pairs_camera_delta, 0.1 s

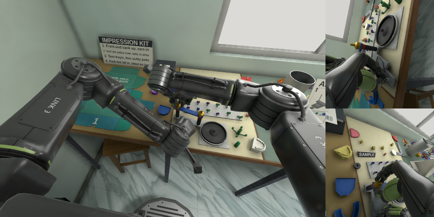R 66 -16 619, -1 65 76, 80 -46 40, 17, tips 14 30 124, 24 61 125, 6 63 125, -10 42 57, -22 42 51. L 69 110 604, -26 32 91, -76 51 -40, 0, tips 11 -39 122, 22 -43 120, 7 -52 124, -10 -41 61, -22 -40 55. Base. Camera 562, 0 -64 -77

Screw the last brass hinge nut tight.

R: position x=+0 y=-1 z=+0 rotation rx=+0.0 ry=+6.1 rz=+6.7 grip=-14 thumb thumb_x=+1 thumb_y=+0 thumb_z=+0 index index_x=-1 index_y=+0 index_z=+0 middle middle_x=-1 middle_y=+0 middle_z=+0 ring ring_x=+0 ring_y=-1 ring_z=+0 little little_x=+1 little_y=-1 little_z=+0 | L: position x=-5 y=+8 z=+8 rotation rx=-0.4 ry=-0.6 rz=+0.4 thumb thumb_x=+2 thumb_y=-3 thumb_z=-1 index index_x=+4 index_y=-11 index_z=+5 middle middle_x=+0 middle_y=+1 middle_z=+0 ring ring_x=+0 ring_y=+0 ring_z=+0 little little_x=+1 little_y=+0 little_z=+0 | base forward=+0 left=+0 turn_left=+0.0
